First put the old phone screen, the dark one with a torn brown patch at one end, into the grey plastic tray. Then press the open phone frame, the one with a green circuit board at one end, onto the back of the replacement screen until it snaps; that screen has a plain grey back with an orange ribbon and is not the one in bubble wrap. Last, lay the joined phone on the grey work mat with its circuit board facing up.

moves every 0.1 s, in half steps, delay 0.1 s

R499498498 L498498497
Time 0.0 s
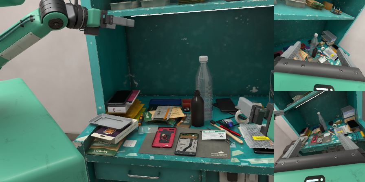C519 R554553361503512599597523495110e558609238 L486523471583527549553491416110e358550454

L504508500498498501500
L512522504496496505495
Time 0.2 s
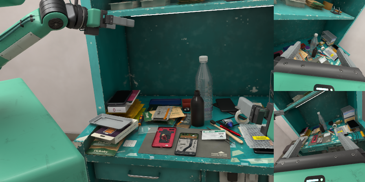C519 R554553361503512599597524495110e558609238 L486523472583528549553491416110e358550454

L521544508492492510500
L532562514488488512496
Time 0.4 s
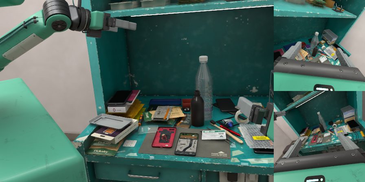C519 R554553361503512599597524495110e558609238 L488526472581531550555490417105e360550455

L538578517486486515500
L542588519484484517496
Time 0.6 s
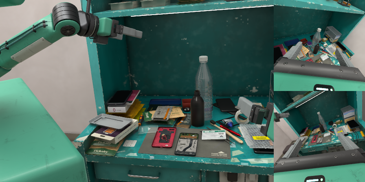C519 R554553361503512599597524495110e558609238 L492534474577537552560489420101e364551458

R500498496 L545592520483484518500
L545594520481484519496
